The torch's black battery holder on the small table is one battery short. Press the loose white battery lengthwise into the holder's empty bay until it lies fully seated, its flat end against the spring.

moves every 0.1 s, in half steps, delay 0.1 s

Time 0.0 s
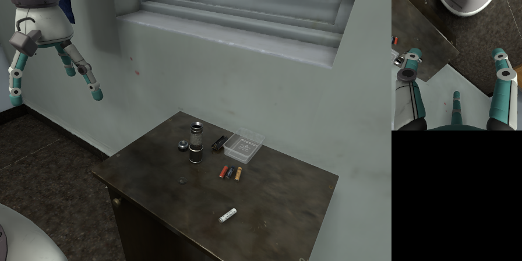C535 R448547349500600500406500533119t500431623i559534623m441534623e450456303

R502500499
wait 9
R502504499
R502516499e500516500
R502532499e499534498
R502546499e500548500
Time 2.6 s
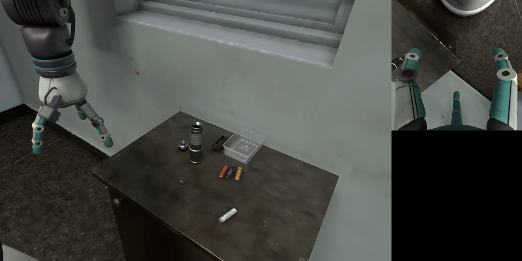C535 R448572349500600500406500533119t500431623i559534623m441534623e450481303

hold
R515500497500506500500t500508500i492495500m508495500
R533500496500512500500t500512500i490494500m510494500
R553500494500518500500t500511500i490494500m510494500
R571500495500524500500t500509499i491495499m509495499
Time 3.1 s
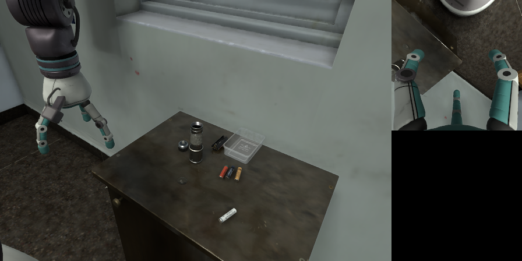C535 R452572348500600500408500538105t500440624i551530624m449530624e453480303

R588500496503530501500t500506500i491495500m509495500
R603500498503532501500t500505500i490494500m510494500
R610502501503532501500t500505500i490494497m510494497
R615504505504532500500t500506500i490494495m510494495
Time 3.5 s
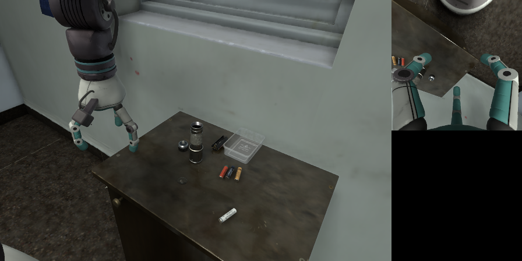C535 R473572348500600501419500558081t500449623i539523623m461523623e461481303

R614506510506528498500t500508500i489494491m511494491
R614508515506524498500t500509498i489494490m511494490
R613510520507520496500t500509495i492495492m508495492
R612512526507516496500t500508493i497498496m503498496
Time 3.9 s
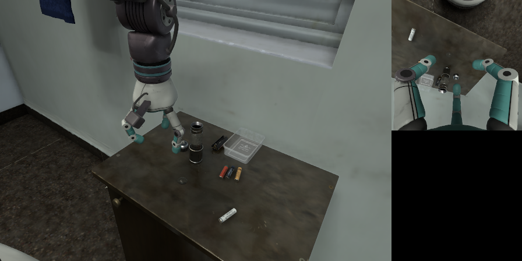C535 R492574350502600504429499570057t500458622i527516614m473516614e472486306

R610514531508510495500t500510491i498499499m502499499
R608518538509504492500t500511495i496498498m504498498
R605520545511498491500t500509500i489494495m511494495
R600524552512494490500t500498502i499500500m501500500
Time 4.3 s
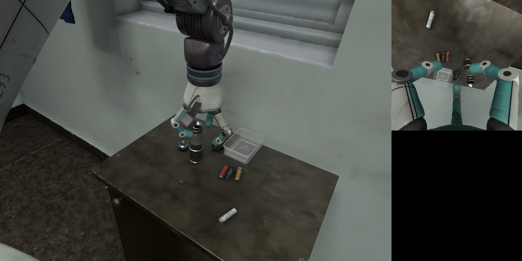C535 R514577357506599509433498574042t500470614i523513611m477513611e483495311

R594530558511490488500t500499496
R588534563513486487500t500500495
R578540566512484485500t500503496
R567544567512482485500t500504499i494496497m506496497
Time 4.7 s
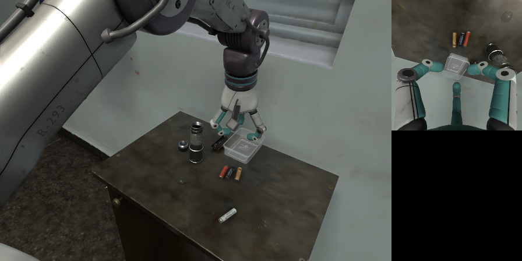C535 R534584371514598517427498568041t500471611i523513611m477513611e493511318

R549548559510482486500t500501500i501501500m499501500
R534548545507486488500
R519542530505490492500
R509532518
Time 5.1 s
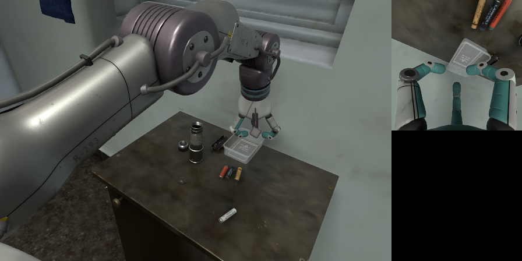C535 R542593381518596523421501561041t500472611i523513611m477513611e497527323

R503518508
R501506502502500499500
hold
hold
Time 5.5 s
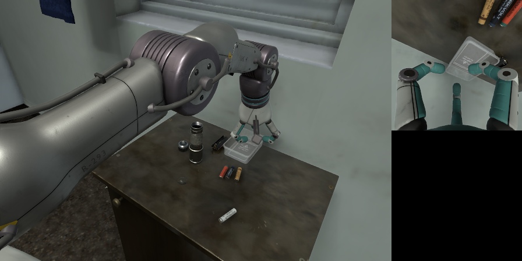C535 R543596382519595524420501560042t500472611i524514611m476514611e497530324

hold
hold
R501498497
R500498496
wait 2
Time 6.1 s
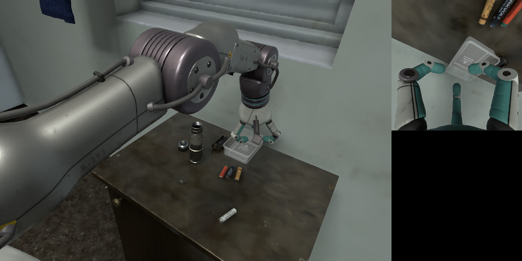C535 R543595381519595524420501560042t500472611i524514611m476514611e497529324

hold
R511504498504514502500
R519512497508532505500
R521516496511550510500
R515514497515560512500
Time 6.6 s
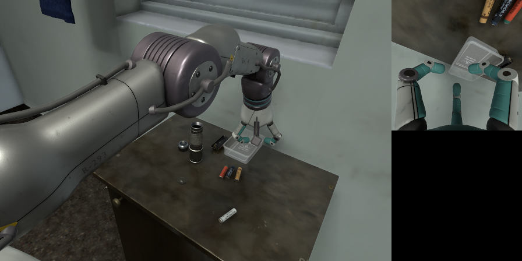C535 R545597381520595524433495574042t500472611i524514611m476514611e498533324

R509514496517566515500
R508516497519568514500
R507518496519568514500
R505520497517564515500
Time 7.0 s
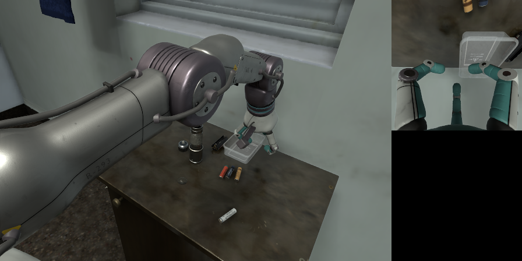C535 R547601381522594526475480595042t500472611i524514611m476514611e499533323

R505526497515552512500
R505534497511538510500
R506528494506522506500
R509518492
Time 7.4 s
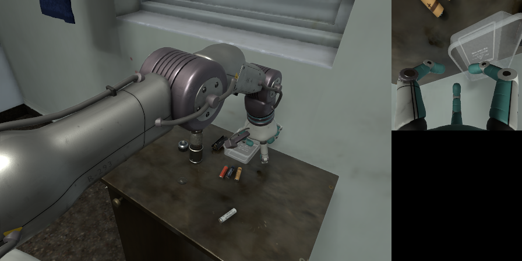C535 R548606381523594527503472596042t500472611i524514611m476514611e500537323

R512506490500502500500
R514500489
R514498489
R514498489499500498500
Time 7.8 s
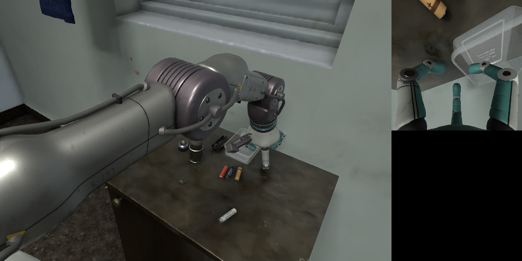C535 R551608379524594526505472596042t500472611i524514611m476514611e501539322

R513500487
R511500488
R509498492
R507498493
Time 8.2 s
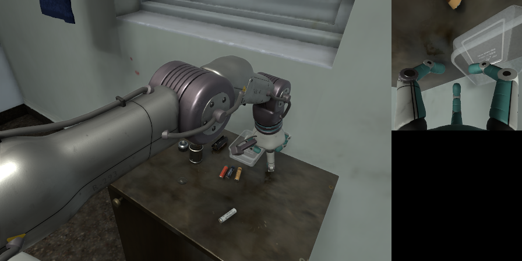C535 R553608377524594526505472596042t500472611i524514611m476514611e502539321

hold
hold
hold
R497490499
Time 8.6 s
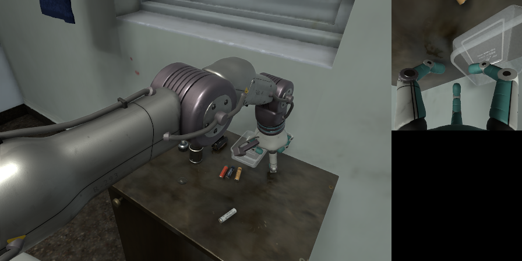C535 R554608376524594526505472596042t500472611i524514611m476514611e502539321

R494480502
R490464499500498500500
R487448499
R481428493500498500500
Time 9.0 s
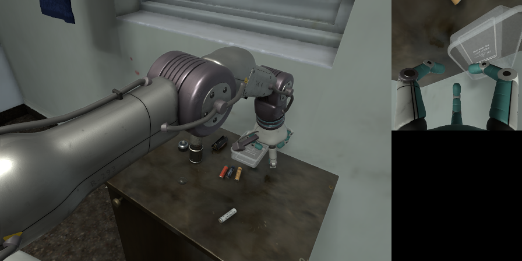C535 R552601376524593526504472596042t500472611i524514611m476514611e501532321

R475414490500496500500t500496501i505503503m495503503
R464404488494490502500t500494503i506503504m494503504
R454404487487482506500
R446418490482474509500
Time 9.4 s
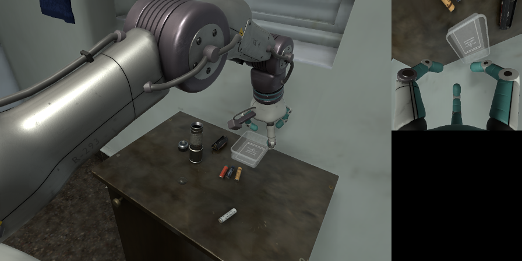C535 R545583374521595524498476597053t500467614i529517614m471517614e497516318

R439434494480470510500
R434454497480468510500
R432466501480468510500
R427478504480466510500
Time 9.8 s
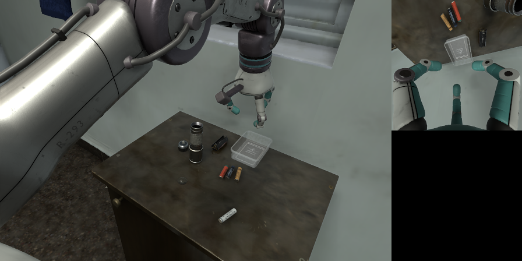C535 R532573374511598515478488597054t500466614i529517615m471517615e492512320

R423486506482466509500
R421496506484466508500
R421502506485468507500
R428506506490472506500
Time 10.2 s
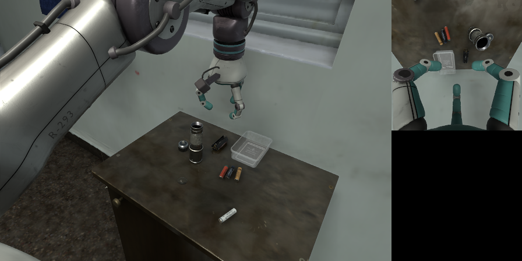C535 R515572375502600504454498589055t500466614i530517615m471517615e486510323

R438508507492478505500
R456514505493484504500
R471516502495488503500
R486510500
